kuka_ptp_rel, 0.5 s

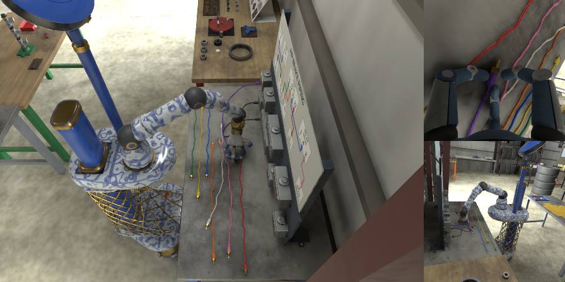R joints -20 61 7 81 141 -67 29, 526 75 9, -10 -58 -81, -92 -26 30, 25, tips 0 -19 131, 18 11 133, -19 12 133. Torso joints 572. Base. Camera 475 -745 1305, -4 59 -81, 100 3 -3

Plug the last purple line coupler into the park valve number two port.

PTP_REL {A1 0.51, A2 -1.97, A3 0.52, A4 1.56, A5 0.04, A6 0.38, A7 -0.78}
GRIP(30.3)
SET_thumb({thumb_x 0.0, thumb_y -2.2, thumb_z 1.3})
